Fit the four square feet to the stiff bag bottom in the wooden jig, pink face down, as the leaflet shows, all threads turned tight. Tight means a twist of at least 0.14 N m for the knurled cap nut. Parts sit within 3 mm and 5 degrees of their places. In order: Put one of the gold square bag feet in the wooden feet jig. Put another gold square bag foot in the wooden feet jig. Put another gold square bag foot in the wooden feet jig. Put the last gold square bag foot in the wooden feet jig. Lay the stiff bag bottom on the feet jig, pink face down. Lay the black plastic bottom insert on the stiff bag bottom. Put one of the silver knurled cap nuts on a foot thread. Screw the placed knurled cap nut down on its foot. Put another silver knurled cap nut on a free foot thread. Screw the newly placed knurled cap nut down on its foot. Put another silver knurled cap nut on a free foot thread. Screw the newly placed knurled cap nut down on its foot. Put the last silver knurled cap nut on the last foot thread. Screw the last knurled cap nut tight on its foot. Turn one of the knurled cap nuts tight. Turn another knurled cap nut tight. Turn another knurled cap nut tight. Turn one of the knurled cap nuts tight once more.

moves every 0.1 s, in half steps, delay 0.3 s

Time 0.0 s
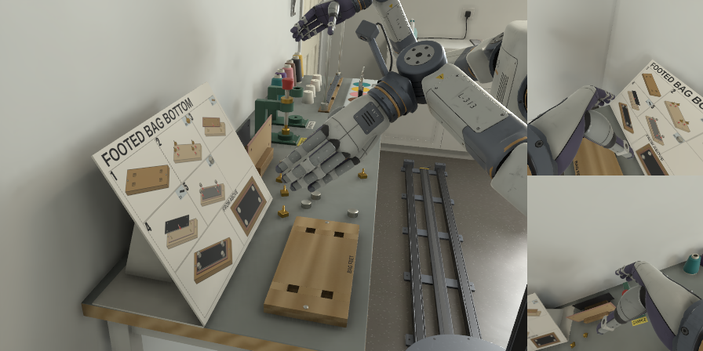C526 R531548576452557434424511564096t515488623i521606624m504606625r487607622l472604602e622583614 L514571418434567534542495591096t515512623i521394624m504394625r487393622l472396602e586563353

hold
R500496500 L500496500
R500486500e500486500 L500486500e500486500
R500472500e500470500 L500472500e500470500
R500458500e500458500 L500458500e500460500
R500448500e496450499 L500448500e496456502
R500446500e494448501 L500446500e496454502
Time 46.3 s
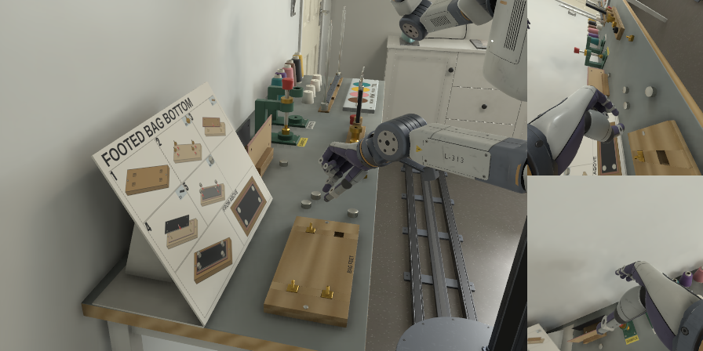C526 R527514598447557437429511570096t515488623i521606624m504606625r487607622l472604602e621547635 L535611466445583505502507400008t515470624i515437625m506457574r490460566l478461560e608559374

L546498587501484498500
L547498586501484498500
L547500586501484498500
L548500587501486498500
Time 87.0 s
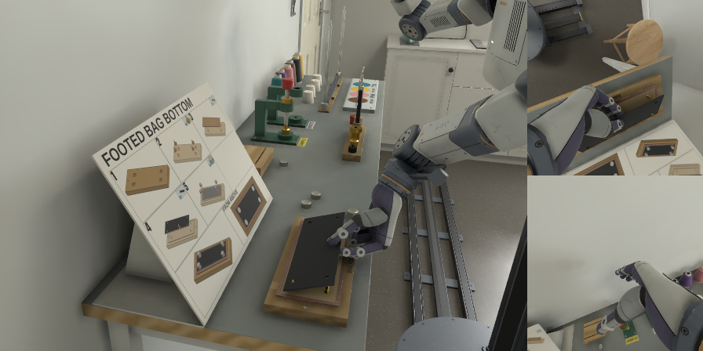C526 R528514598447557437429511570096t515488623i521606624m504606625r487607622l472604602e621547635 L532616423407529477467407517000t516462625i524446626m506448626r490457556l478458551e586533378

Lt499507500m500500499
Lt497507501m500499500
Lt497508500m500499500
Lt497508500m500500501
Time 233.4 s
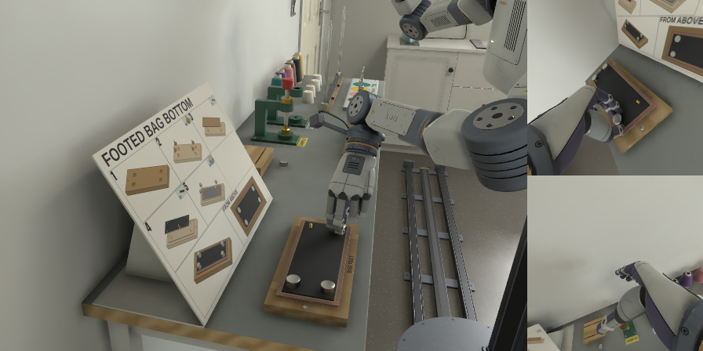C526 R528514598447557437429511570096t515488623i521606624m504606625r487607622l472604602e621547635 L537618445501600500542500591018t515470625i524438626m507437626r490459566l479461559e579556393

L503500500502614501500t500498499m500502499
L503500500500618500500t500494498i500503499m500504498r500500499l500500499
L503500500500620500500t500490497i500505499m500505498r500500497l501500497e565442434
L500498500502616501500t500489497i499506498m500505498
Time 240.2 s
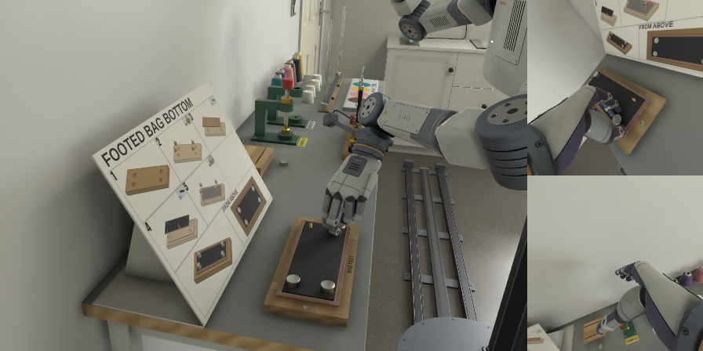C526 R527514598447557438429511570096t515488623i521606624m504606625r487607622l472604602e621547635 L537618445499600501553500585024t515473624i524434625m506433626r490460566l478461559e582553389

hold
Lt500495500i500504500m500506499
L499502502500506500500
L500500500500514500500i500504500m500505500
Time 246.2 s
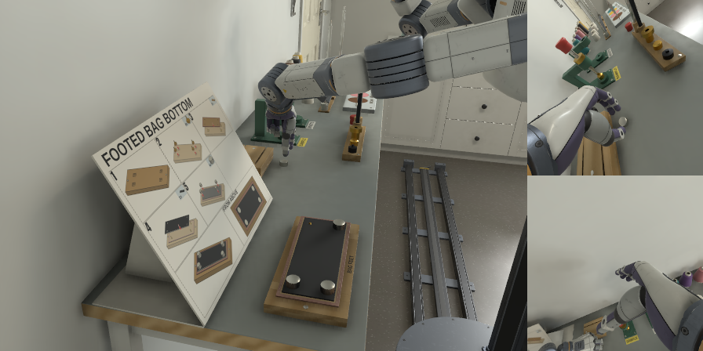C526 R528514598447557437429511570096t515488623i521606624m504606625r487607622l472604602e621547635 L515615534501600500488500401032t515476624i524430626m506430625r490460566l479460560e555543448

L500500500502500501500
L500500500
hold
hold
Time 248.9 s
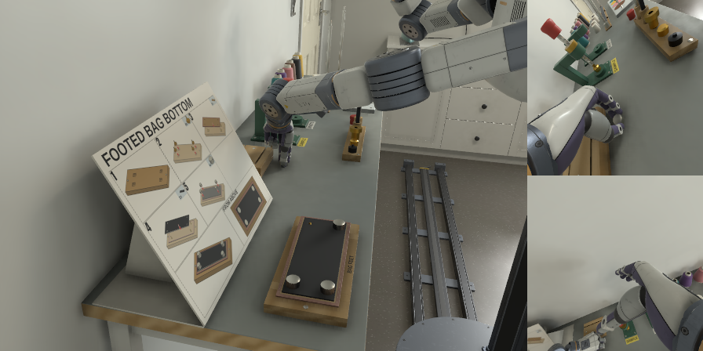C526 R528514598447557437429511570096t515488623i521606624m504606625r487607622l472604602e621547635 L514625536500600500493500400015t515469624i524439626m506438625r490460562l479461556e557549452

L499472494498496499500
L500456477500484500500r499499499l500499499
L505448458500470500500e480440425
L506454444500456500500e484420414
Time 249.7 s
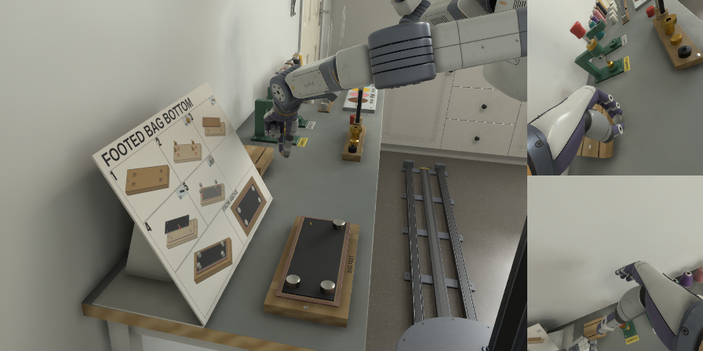C526 R527514598447557437429511570096t515488623i521606624m504606625r487607622l472604602e621547635 L514614526499600499517499402015t515469624i524440626m507438626r490459558l478459552e554537439

L507500459500458497500e504478473
L507500452500452497500
L507500439500436500500
L506498425500422500500
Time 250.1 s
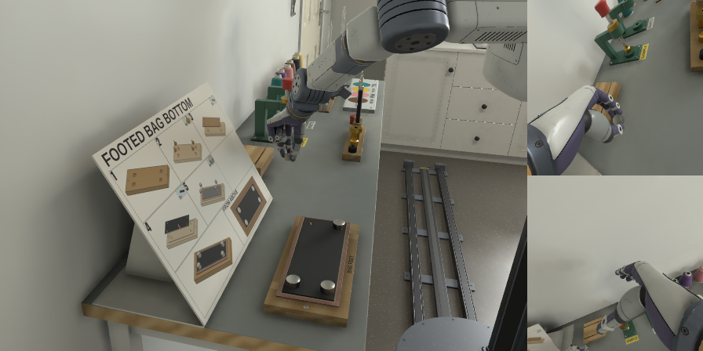C526 R528514599447557437429511570096t515488623i521606624m504606625r487607622l472604602e621547635 L516613516500600499549500413015t514469624i524440626m507438626r490458557l478459552e553520431

L506498418502416501500e521540438
L508498417500416500500
L509500418499416502500
L509502418497416500500e513522474
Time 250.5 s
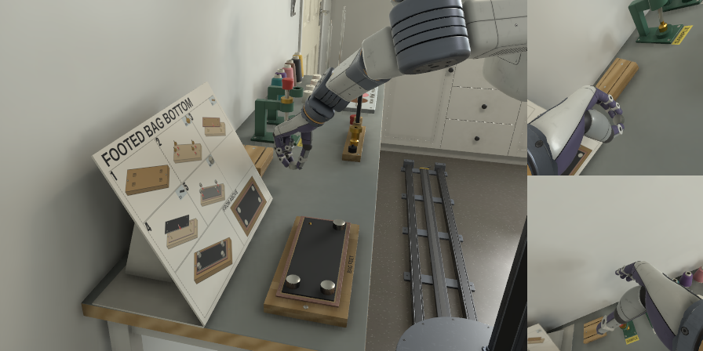C526 R528514598447557437429511570096t515488623i521606624m504606625r487607622l472604602e621547635 L518612502501600500584499445015t514469624i524440626m507438626r490458557l478459552e556525418

L509502418498416499500e508516486
L510500416498414499500e507514488
L512502418498414499500e506518492
L510502416498414499500e507518491
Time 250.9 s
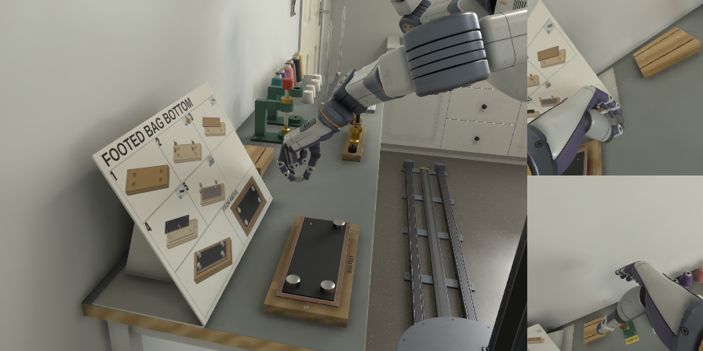C526 R528514598447557437429511570096t515488623i521606624m504606625r487607622l472604602e621547635 L520612487500600500600500494015t514469624i524440626m507438626r490458557l478459552e560531410

L509502415498416499500e509516489
L510502413498414499500e510518487
L512504408498406499500t501492498m499504498l500499500e513518480
L513506410500408497500e514520483
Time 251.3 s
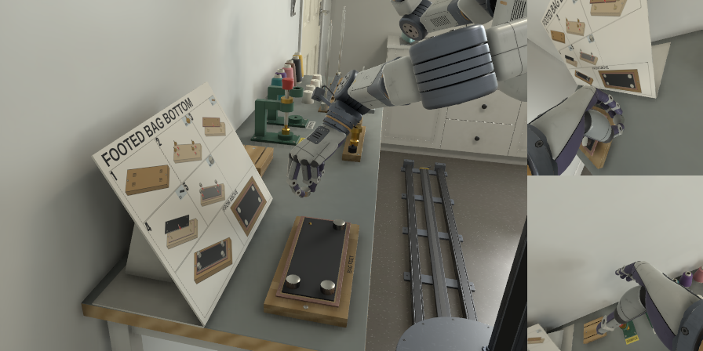C526 R528514598447557437429511570096t515488623i521606624m504606625r487607622l472604602e621547635 L522612468500600501580500559015t514469624i524440626m507438626r490458557l478459552e562534407

L510508433500434497500e512514484
L504510463498464499500e506508492
L502510481500482500500
L502508491500492500500
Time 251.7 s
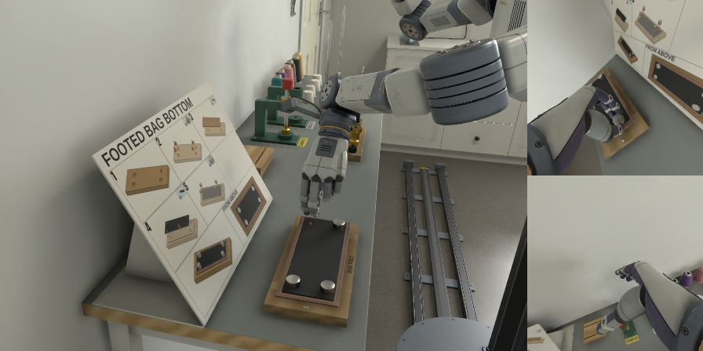C526 R528514598447557437429511570096t515488623i521606624m504606625r487607622l472604602e621547635 L525613449500600500530500595015t515469624i524440626m506438625r490458557l478459552e565538403

hold
L498502499
L498502499500498500500
hold
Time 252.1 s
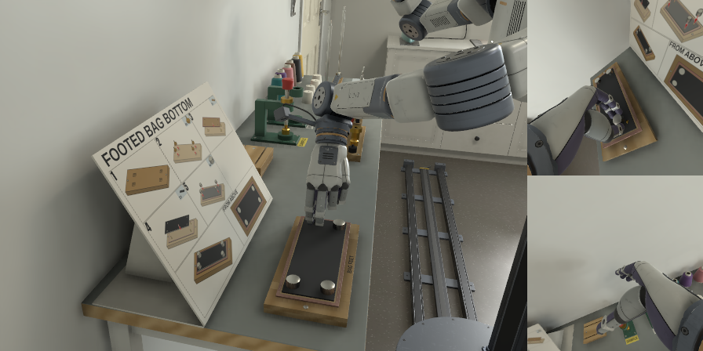C526 R528514598447557437429511570096t515488623i521606624m504606625r487607622l472604602e621547635 L525614445500600500518500598015t515469624i524440626m506438625r490458557l478458552e566540401

hold
L497500508
L493500512
L489502514498502499500
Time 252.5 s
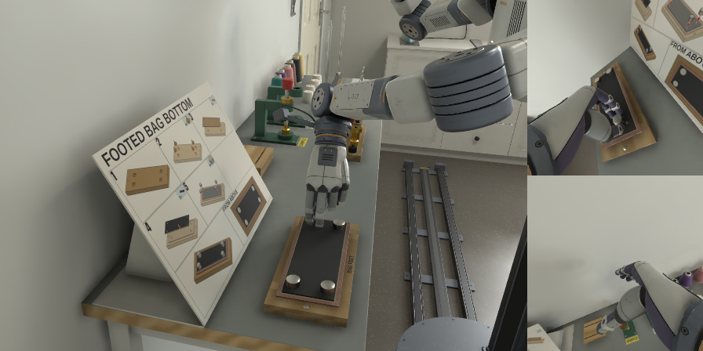C526 R527514598447557437429511570096t515488623i521606624m504606625r487607622l472604602e621547635 L525615445500600500517500598015t515469624i524440626m506438625r490458557l478458552e566540402

L490502513
L494504508
L499506502
L500510500
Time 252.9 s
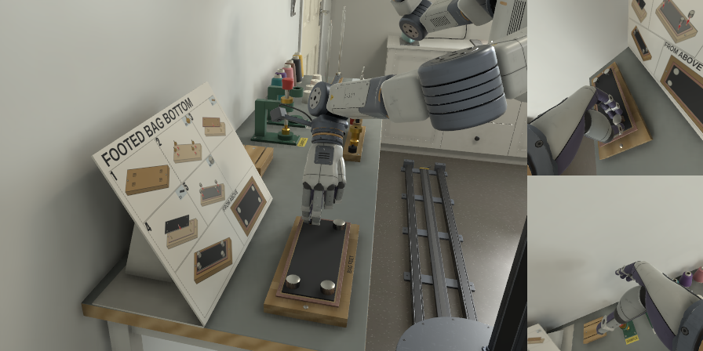C526 R528514598447557438429511570096t515488623i521606624m504606625r487607622l472604602e621547635 L524615447500600500518500598015t515469624i524440626m506438625r490458557l478458552e565540404

L500510500
L500510500
L500508500
L500506500
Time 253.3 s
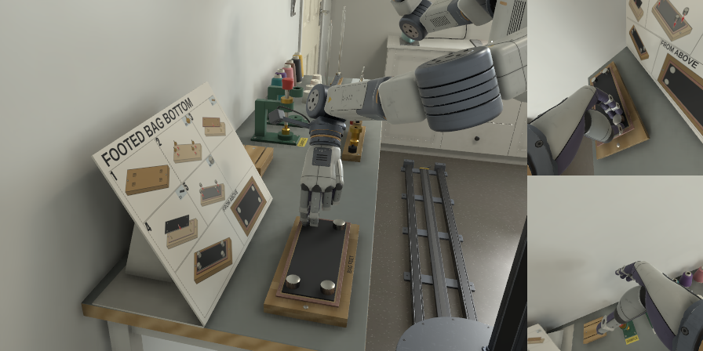C526 R528514598447557438429511570096t515488623i521606624m504606625r487607622l472604602e621547635 L523617448500600500518500598015t515469624i524440626m506438625r490457557l478458552e564541405

hold
hold
L500500500500512500500t500490497i499505499m501505498
L500500500500528500500t501489497r500500499l500500499
L500500500502564501500e515478466
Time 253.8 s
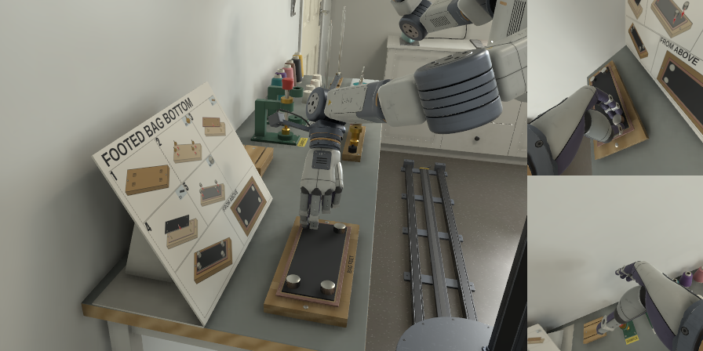C526 R528514598447557437429511570096t515488623i521606624m504606625r487607622l472604602e621547635 L523618448500600500518500598015t515469624i524440626m506439625r490458557l478458552e565542405

L500502500502598501500i499506498r500499499
L500500500500616500500e538458430
L501500498500618500500
L501502498500618500500e555458424
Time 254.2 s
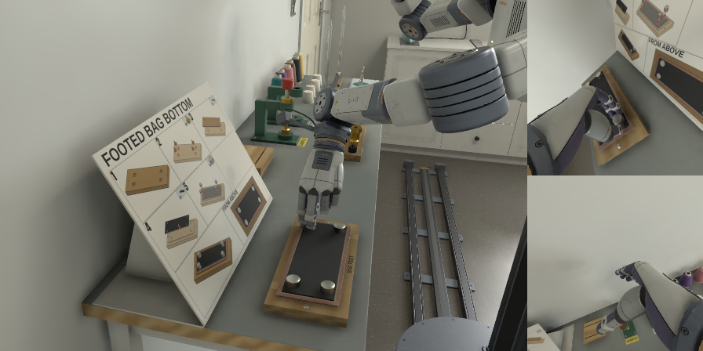C526 R527514598447557437429511570096t515488623i521606624m504606625r487607622l472604602e621547635 L523618448500600500540500592014t515469624i524440626m507439625r490458557l478458552e566540402

L501502498500620500500
L500500500500620500500e552460444
L501500498502612501500
L500500500503578500500e511458486
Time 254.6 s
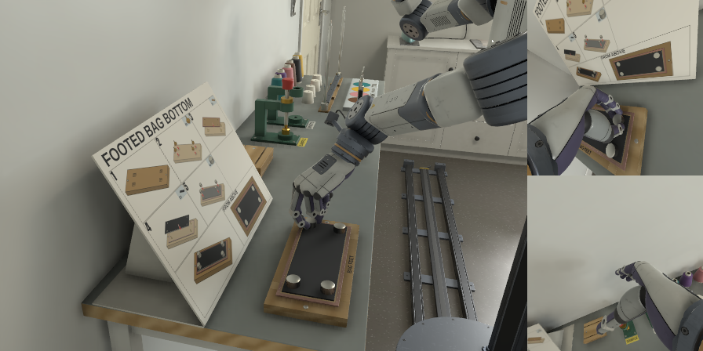C526 R528514598447557437429511570096t515488623i521606624m504606625r487607622l472604602e621547635 L523618448500600500595500532014t515469624i524440626m507439625r490457556l478458551e575532387

L498500499503540500500
L497500500501520498500
L500500500500516500500
L500500500500516500500
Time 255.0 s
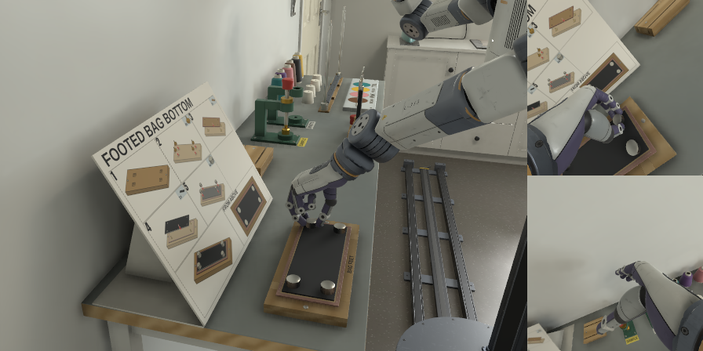C526 R528514598447557438429511570096t515488623i521606624m504606625r487607622l472604602e621547635 L524618448499600499592500462014t515469624i524440626m507439625r490457556l478458551e583523379

L500500500500516500500
L500500500500518500500
L500500500500518500500
L500500500500518500500
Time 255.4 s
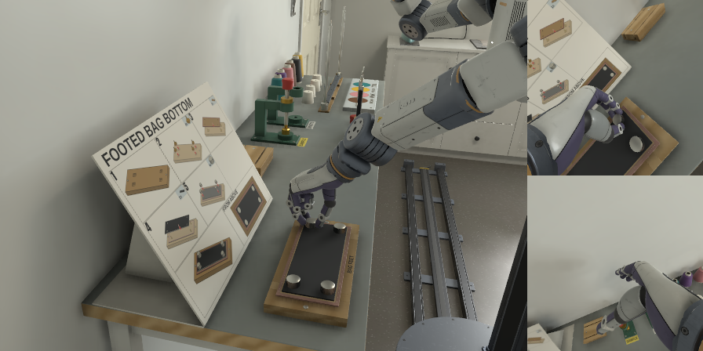C526 R528514598447557437429511570096t515488623i521606624m504606625r487607622l472604602e621547635 L524618448500600500584500446014t515469624i524440626m507439625r490457556l478458551e582520380

L500500500500516500500
L500500500500516500500e481478521
Re500502497 L500500500500518497500t499490497e486480517
L500500500498518499500e491488511
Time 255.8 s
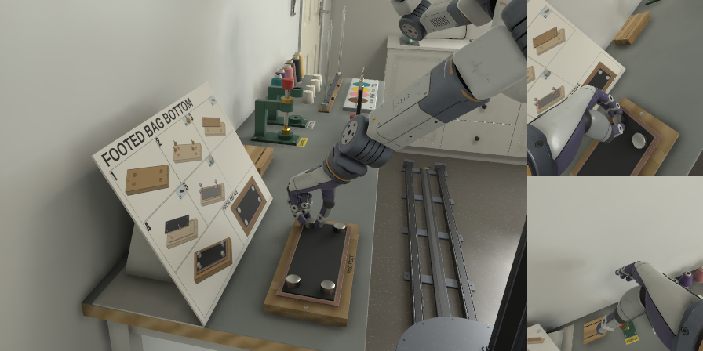C526 R527514598447557437429511570096t515488623i521606624m504606625r487607622l472604602e621547635 L524618448500600500577500437014t515469624i524440626m507439625r490457556l478458551e579515383

L498500499500516500500e498502503
L500500497500516500500e504508495
L500500500502518501500e510520487
L502500501500520500500
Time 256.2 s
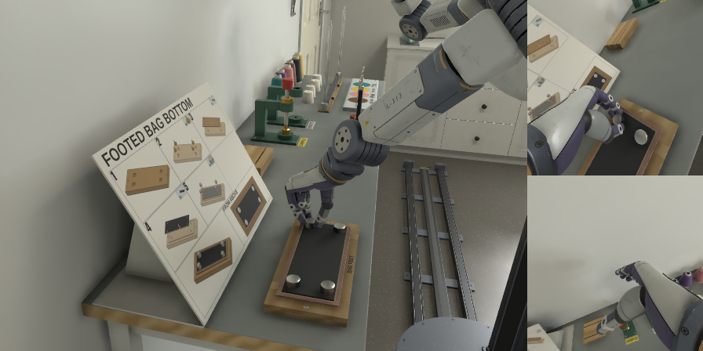C526 R528514598447557438429511570096t515488623i521606624m504606625r487607622l472604602e621547635 L524618448500600500568500427014t515469624i524440626m507439625r490457556l478458551e577512386

L500500500500518500500
L498500499500518500500
L498500499500518500500
L500500500500518500500
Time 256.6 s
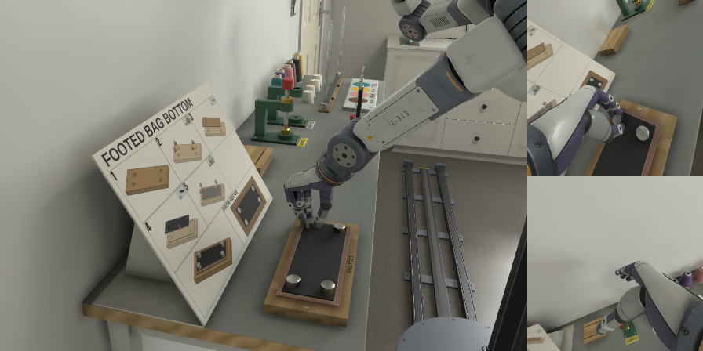C526 R528514598447557437429511570096t515488623i521606624m504606625r487607622l472604602e621547635 L524618448500600500558500419014t515469624i524440626m507439625r490457556l478458551e579516383

L500500500500518500500
L498500499500518500500
L500500500500518500500
L500500500502518501500
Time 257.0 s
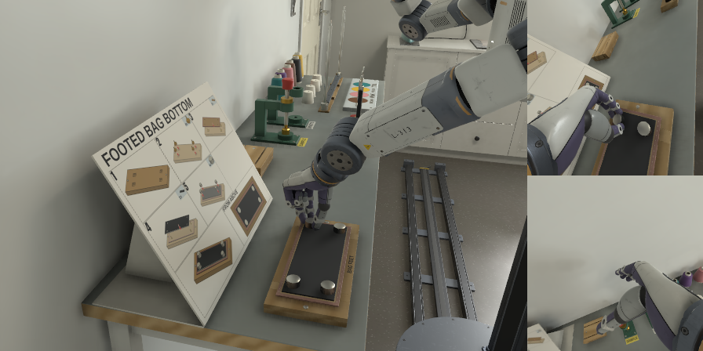C526 R528514598447557437429511570096t515488623i521606624m504606625r487607622l472604602e621547635 L524618448500600500549500413014t515469624i524440626m507439625r490457556l478458551e582523380

L500500500502516501500
L498500499500520500500
L498500499498550499500
L498500499498584499500
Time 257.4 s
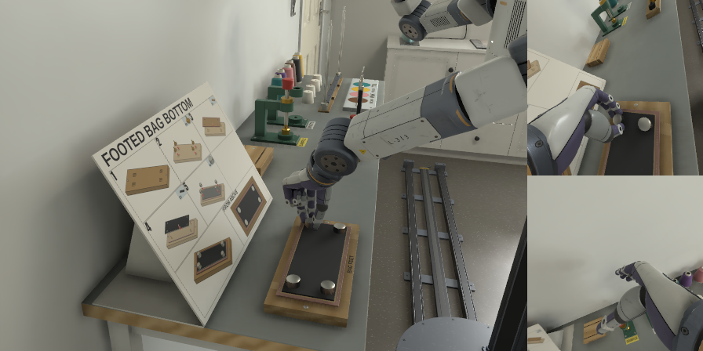C526 R528514598447557437429511570096t515488623i521606624m504606625r487607622l472604602e621547635 L524618448500600500535500407014t515469624i524440626m507439625r490457556l478458551e582527380

L498500499500606500500
L498500499500616500500e435522576
L497500500500620500500
L497500500500620500500e434508596
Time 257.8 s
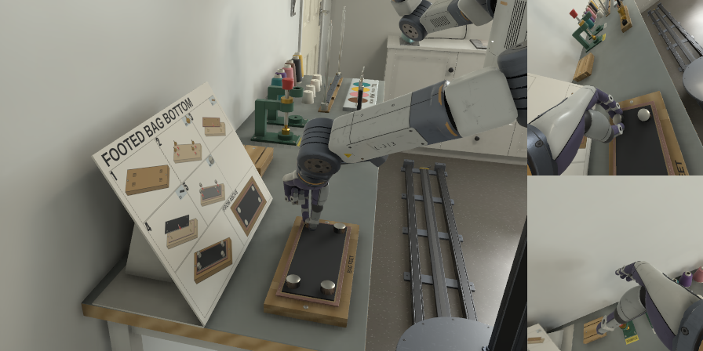C526 R528514598447557438429511570096t515488623i521606624m504606625r487607622l472604602e621547635 L523618447500600500501500400014t515469624i524440626m507439625r490457556l478458551e579532383

L497500500498620499500
L497500500497620500500e451496591
L497500500497620500500
L497498500497618500500e472482564
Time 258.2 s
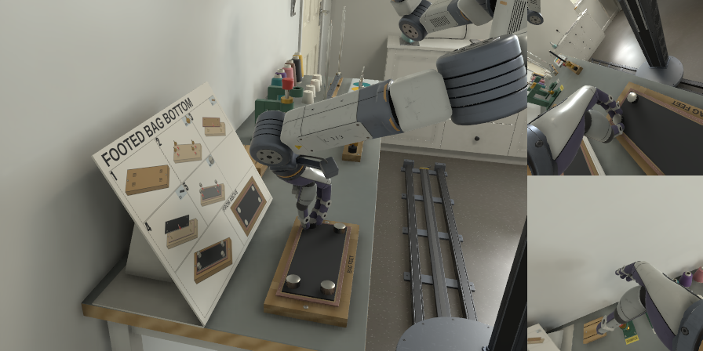C526 R528514598447557438429511570096t515488623i521606624m504606625r487607622l472604602e621547635 L523618448500600501426500433014t515469624i524440626m507439625r490457556l478458551e567536399

L497500500497586500500
L497498500497542500500
hold
hold
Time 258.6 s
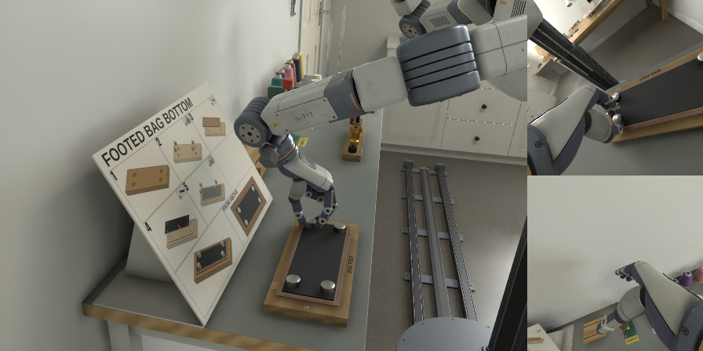C526 R527514598447557438429511570096t515488623i521606624m504606625r487607622l472604602e621547635 L523618448500600501401500510014t515469624i524440626m507439625r490457556l478458551e559535415

hold
L499500502500496500500t501493498i499503499m499503499
L499500502500484500500t500498500i500501500m500501500
L500500500500446500500t500502500i500499500m500499500
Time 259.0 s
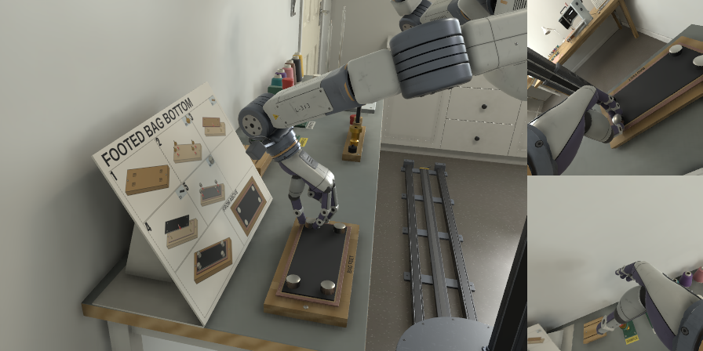C526 R528514598447557438429511570096t515488623i521606624m504606625r487607622l472604602e621547635 L523618448500600500404500528014t515469624i524440626m507438625r490457556l478458551e558534417

L501500498500406500500t500504500i500497500m501497500e518510455
L500502497500384500500t500505500i500496500m500496500
L500500497500380500500t500503500m500497500e538504420
L501500498502380501500t500501500
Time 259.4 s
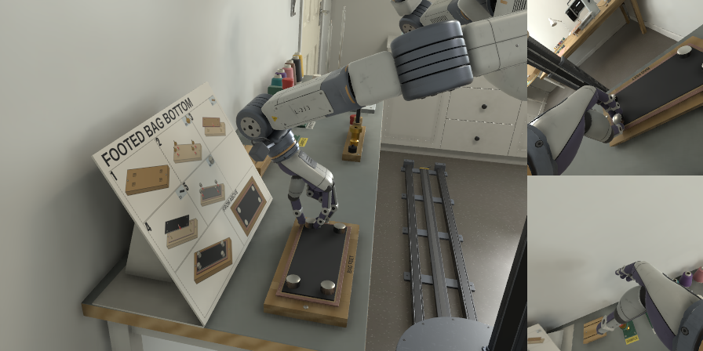C526 R528514598447557437429511570096t515488623i521606624m504606625r487607622l472604602e621547635 L523618448500600500401500512016t514469624i524439626m507437626r490457556l478458551e558535416

L503500500502378501500i500497500r500501501l500500501e559492404
L503500500502380501500i499498499r500502503l501502503
L503498500500382500500r500503504
L503500500502388501500r500502506l501502505e563474427
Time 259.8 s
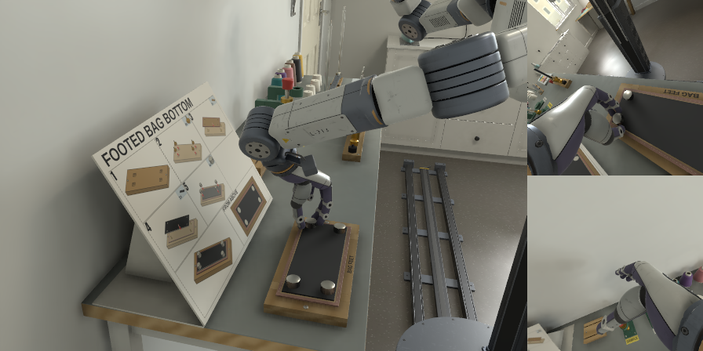C526 R527514598447557437429511570096t515488623i521606624m504606625r487607622l472604602e621547635 L523618448500600500425500434024t514473624i524435626m507434625r490457556l478458551e566536401

L503500500502400501500r500500504l500501504
L502498501502418501500r500500504
L503498502502446501500l500500503
L502500501502466501500r500500502l501500502
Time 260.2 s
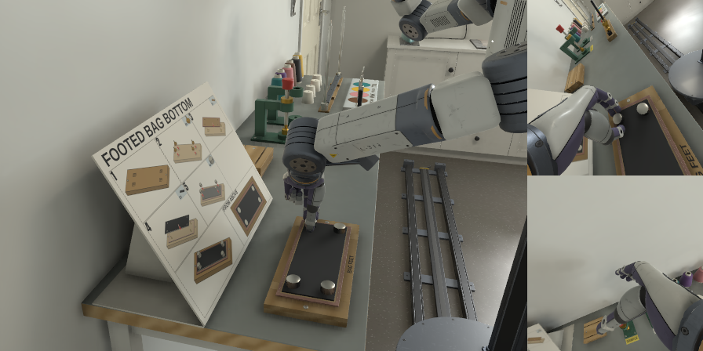C526 R528514598447557437429511570096t515488623i521606624m504606625r487607622l472604602e621547635 L523618447501600499499499400025t514473624i523433625m507433625r490460561l479461555e579533384

L500502500500472500500r500500502e497472500
L500500500500474500500
L500500503499474502500
L500502500497474500500
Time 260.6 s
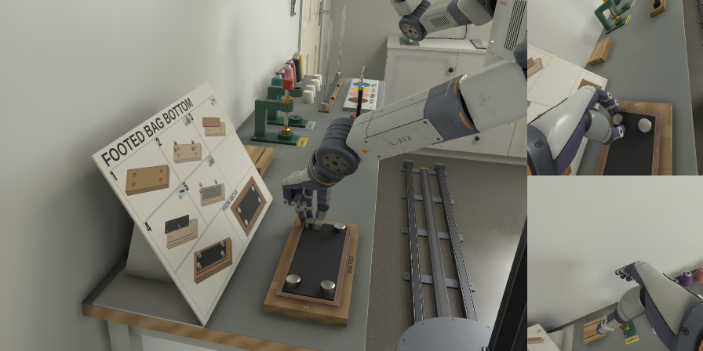C526 R528514598447557437429511570096t515488623i521606624m504606625r487607622l472604602e621547635 L523618448500600500543500410025t514473624i523433625m507433625r490460564l478461559e584527379

L500500500500474500500
L502500501501474498500
L503500502501468498500
L502500501500456500500
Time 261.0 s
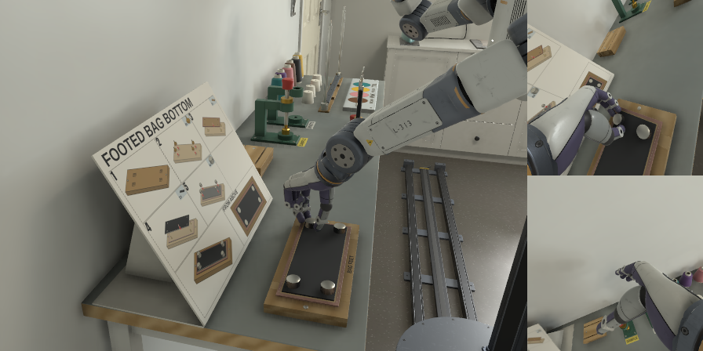C526 R528514598447557438429511570096t515488623i521606624m504606625r487607622l472604602e621547635 L523618448499600500559500419025t514473624i523433625m507433625r490460566l479461559e581519381

L498500496500448500500
L495498496499446502500
L497498500499442502500
L499500502500422500500e495540509
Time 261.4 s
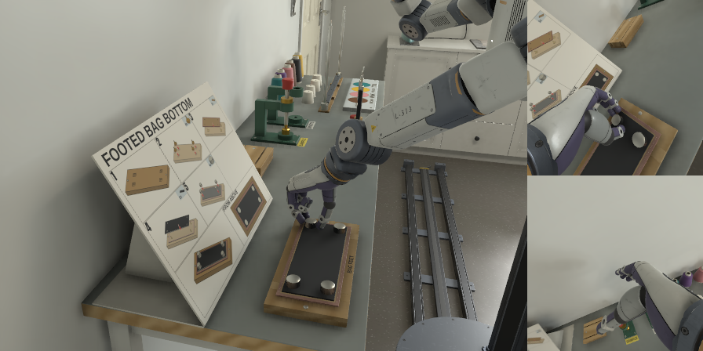C526 R527514599447557437429511570096t515488623i521606624m504606625r487607622l472604602e621547635 L524618448500600500576500435025t514473624i523433625m507433625r490460566l479461559e584523379

L499500502500400500500
L498500503500386500500e452542551
L499500502500380500500
L499502502499380502500e439542577
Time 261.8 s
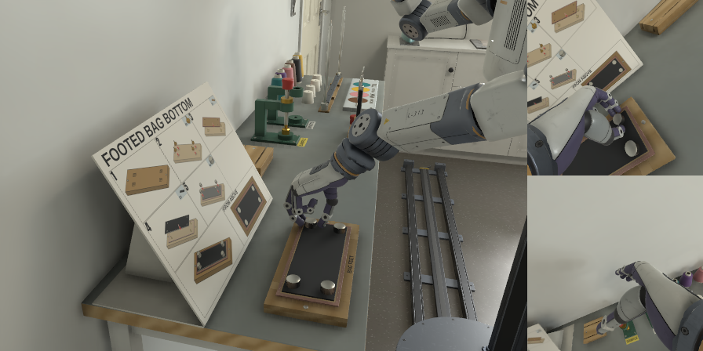C526 R528514598447557437429511570096t515488623i521606624m504606625r487607622l472604602e621547635 L524618448500600500594500467025t514473624i523433625m507433625r490460566l479461559e586533378

L500502503498378499500e437532585
L499500502498380499500
L499500502498386499500e459534577
L503502502500424497500
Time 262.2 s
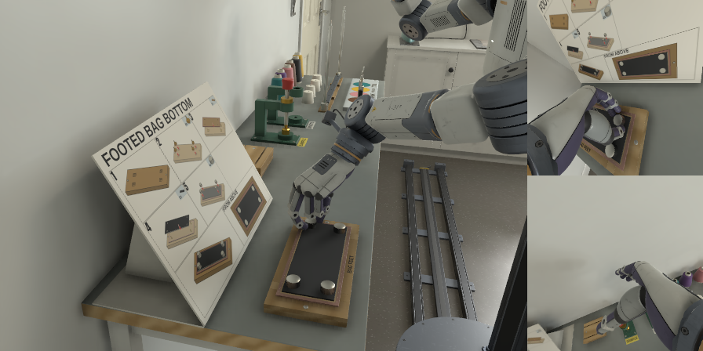C526 R528514598447557438429511570096t515488623i521606624m504606625r487607622l472604602e621547635 L523618448500600501589500546025t514473624i523433625m507433625r490460566l479461559e576542389

L502502501500468497500
L501500498498494499500
L500500500
hold
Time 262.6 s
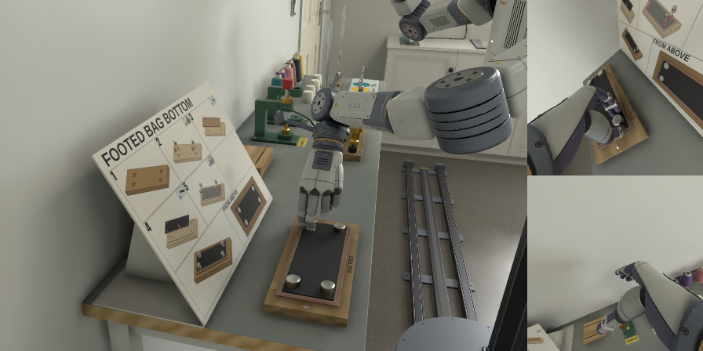C526 R527514598447557438429511570096t515488623i521606624m504606625r487607622l472604602e621547635 L523618448499600500523500597025t514473624i523433625m507433625r490460566l479461559e568548403

Lt501495500i500504500m499505500
L500500500500502500500
L500500500500508500500i500504500
L500500500500516500500t500499500i501500500
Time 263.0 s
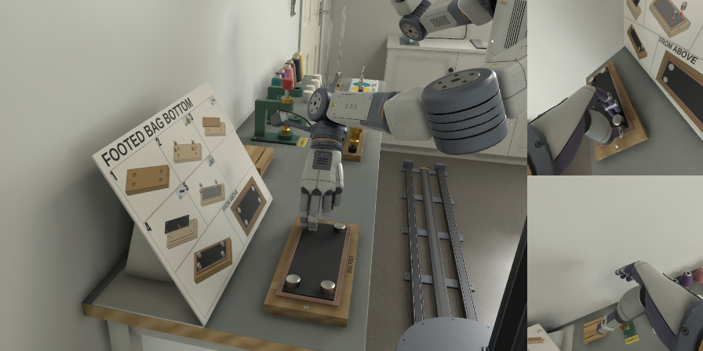C526 R528514598447557438429511570096t515488623i521606624m504606625r487607622l472604602e621547635 L523618448500600500520500598025t514473624i523433625m507433625r490460566l479461559e567548404

L500500500500540500500t500493498i500502499m500503498r500500499l500500499
L501500498500576500500m500504498r500500497l500500497e520470452
L501500498500606500500l501500497
L501498498500616500500t500492498i499502500m500505499r500500497e545454421
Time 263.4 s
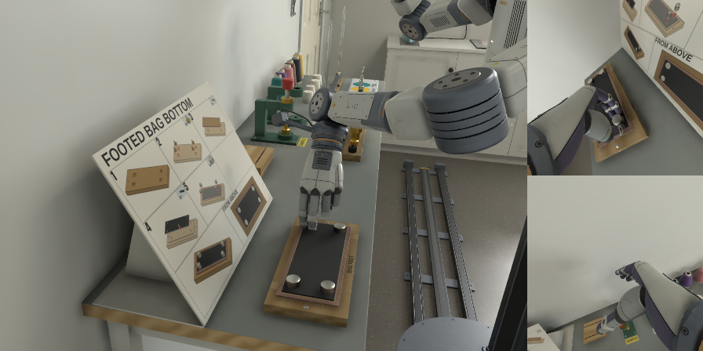C526 R527514598447557437429511570096t515488623i521606624m504606625r487607622l472604602e621547635 L523618448500600500524500597018t515470624i523437625m506437626r490460566l479461559e568548403

L501500498500618500500t500490497i499503499m500506498r500500497l501499497
L500500497500620500500t500488497i499504499e560456425
L500500500501616498500t499487496i500505499m500507497r500500497
L500498500503610500500t499486495r500500497l500500498e545458454
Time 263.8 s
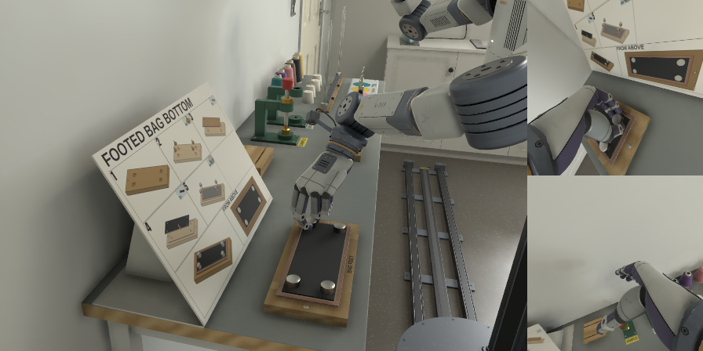C526 R528514598447557437429511570096t515488623i521606624m504606625r487607622l472604602e621547635 L523618448500600499580500560015t516468624i524438624m506438625r490460563l479461556e574541391

L500498497503598500500t499485495i499506499m500508497l500500498
L498498499502570501500t499486495i499505498r500499497
L497498500502542501500t498488496i499505498m500508497l500499499
L498498499502528501500t498489496m500507497l500499499e492474504
